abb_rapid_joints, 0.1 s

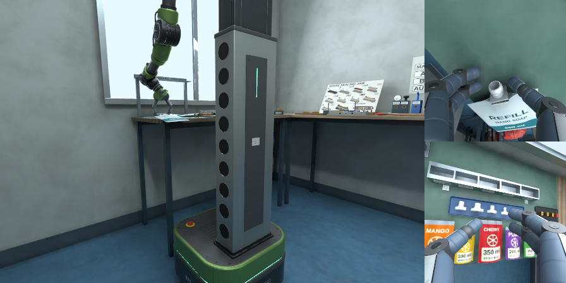R joints 35 -8 121 31 -109 42, 442 -397 1086, 50 -26 -82, 15 -91 38, 38, tips 0 -28 145, 12 27 147, -12 27 147. L joints -2 7 62 35 -97 64, 406 152 839, -17 3 -99, -45 -89 5, 39, tips 0 28 146, 12 -29 146, -12 -27 147. Torso joints 836. Base. Camera -774 667 864, 79 -59 -15, -60 -80 -1
T_ROB_R: MoveAbsJ [35.1,-8.0,120.7,30.5,-108.8,41.9], vmax, fine, tool0;
T_ROB_R: g_MoveTo 38.1;
T_ROB_R: Set_thumb [0.0,-27.9,145.3];
T_ROB_R: Set_index [11.5,27.3,146.8];
T_ROB_R: Set_middle [-11.5,27.3,146.8];
T_ROB_L: MoveAbsJ [-1.7,7.4,62.3,34.6,-97.0,63.8], vmax, fine, tool0;
T_ROB_L: g_MoveTo 38.6;
T_ROB_L: Set_thumb [0.0,27.9,145.6];
T_ROB_L: Set_index [11.5,-28.8,145.6];
T_ROB_L: Set_middle [-11.5,-26.7,146.7];
Set_torso [835.8];
Set_base [0.0,0.0,0.0];

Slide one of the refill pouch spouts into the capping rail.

T_ROB_R: MoveAbsJ [35.0,-8.0,120.7,30.5,-108.8,42.0], vmax, fine, tool0;
T_ROB_R: g_MoveTo 38.4;
T_ROB_R: Set_thumb [0.0,-28.2,145.4];
T_ROB_R: Set_index [11.5,26.8,147.1];
T_ROB_R: Set_middle [-11.5,26.8,147.1];
T_ROB_L: MoveAbsJ [-1.6,7.4,62.3,34.6,-97.2,63.9], vmax, fine, tool0;
T_ROB_L: g_MoveTo 41.3;
T_ROB_L: Set_thumb [0.0,28.2,145.7];
T_ROB_L: Set_index [11.5,-33.6,147.6];
T_ROB_L: Set_middle [-11.5,-26.8,146.9];
Set_base [0.0,0.1,0.0];
